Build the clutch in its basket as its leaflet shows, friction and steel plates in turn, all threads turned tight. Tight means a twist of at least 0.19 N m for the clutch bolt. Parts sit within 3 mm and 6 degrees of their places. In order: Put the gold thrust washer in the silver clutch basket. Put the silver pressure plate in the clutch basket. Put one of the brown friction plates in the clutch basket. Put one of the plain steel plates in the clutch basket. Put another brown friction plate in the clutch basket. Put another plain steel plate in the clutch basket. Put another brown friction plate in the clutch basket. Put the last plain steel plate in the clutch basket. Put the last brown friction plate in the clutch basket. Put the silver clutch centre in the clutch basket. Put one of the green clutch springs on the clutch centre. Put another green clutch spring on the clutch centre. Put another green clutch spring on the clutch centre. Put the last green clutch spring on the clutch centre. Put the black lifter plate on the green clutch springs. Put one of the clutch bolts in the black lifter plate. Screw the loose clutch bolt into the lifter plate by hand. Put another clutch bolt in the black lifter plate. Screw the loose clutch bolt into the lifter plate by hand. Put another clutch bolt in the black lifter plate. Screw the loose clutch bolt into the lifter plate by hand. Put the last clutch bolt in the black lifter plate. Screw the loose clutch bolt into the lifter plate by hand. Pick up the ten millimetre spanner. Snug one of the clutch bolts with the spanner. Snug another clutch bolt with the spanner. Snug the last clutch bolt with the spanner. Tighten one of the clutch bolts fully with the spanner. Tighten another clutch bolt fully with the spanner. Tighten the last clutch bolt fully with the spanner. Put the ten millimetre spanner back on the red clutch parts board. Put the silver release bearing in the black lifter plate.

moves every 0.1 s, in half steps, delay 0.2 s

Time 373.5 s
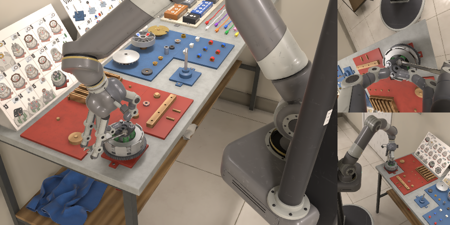C538 R464686471529593525429538440014t500480658i530626656m500518660r470624657e525566455

R509500484483494517500i500501500
R501504491477500523500i500500501
R497508498474500526500i500499501
R496508499481500521500i500498502
R497504500490500510500
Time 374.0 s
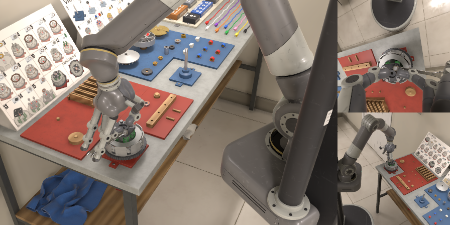C538 R466687467513598513431518430014t500480658i530627654m500518660r470624657e535561456

hold
hold
R502498501
R502502501499506502500
R503506500499512502500
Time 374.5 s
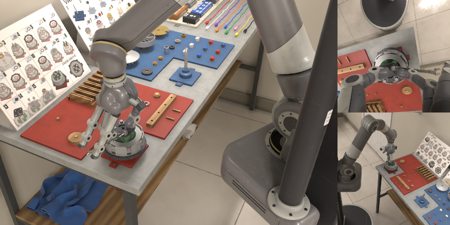C538 R465688466506600506430509429014t500480658i530625657m500518660r470624657e539559458

R503508500499512502500
R502508501
R502506501500502500500t500505500m500495500
hold
Rm500495500
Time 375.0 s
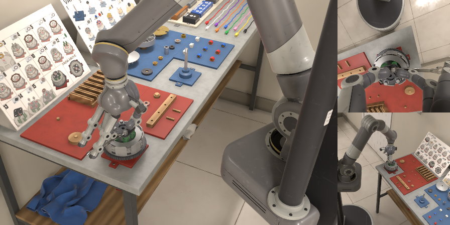C538 R466690466505600505425507435014t500480658i530625657m500518660r470624657e539559458

Rt500499500m500499500
Rt500506496i500498502m500488493r500498501
Rt500514490i500494505m500476484r500495504
Rt500520486i500491508m500468476r500492506
Ri500492507r500492506
Rt500521486i500492506m500467476r500492506
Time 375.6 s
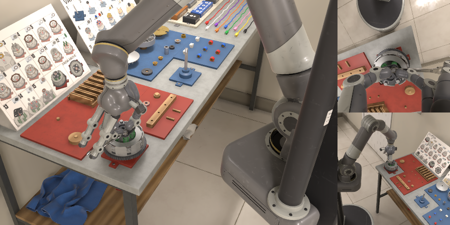C538 R466690466505600505424507435008t500483658i530623659m500515660r470622659e539559458

Ri500492506r500492505
R500500500498500503500i500494504r500492505
R502500501493500510500i500498501r500492505
R502498501492500511500r500492505
R502496501r500492505
